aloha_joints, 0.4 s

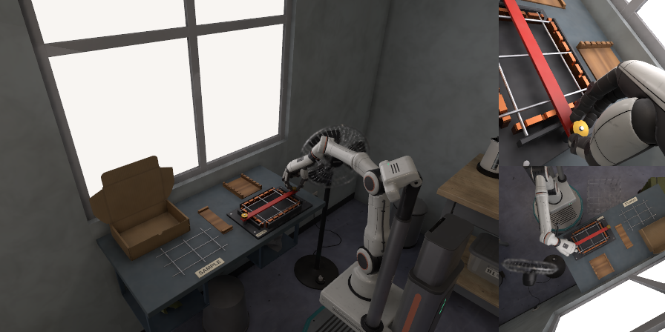R joints 22 5 96 15 75 -91, 596 -82 69, -1 1 -100, 80 59 0, 18, tips 21 51 175, 34 87 177, 8 92 178, -14 58 84, -30 58 76. Torso joints 293. Base. Camera -381 1093 1101, 65 -56 -51, -66 -75 0
[0.390, 0.085, 1.682, 0.259, 1.301, -1.595, 0.13, 0.021, 0.051, 0.175, 0.034, 0.087, 0.177, 0.008, 0.092, 0.178, -0.014, 0.058, 0.084, -0.030, 0.058, 0.076, 0.293, 0.000, 0.000, 0.000]

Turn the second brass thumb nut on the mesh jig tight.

[0.333, -0.028, 1.807, 0.212, 1.036, -1.145, 0.01, 0.024, 0.080, 0.163, 0.031, 0.072, 0.171, 0.008, 0.071, 0.170, -0.014, 0.059, 0.081, -0.030, 0.059, 0.072, 0.292, 0.000, 0.000, 0.000]
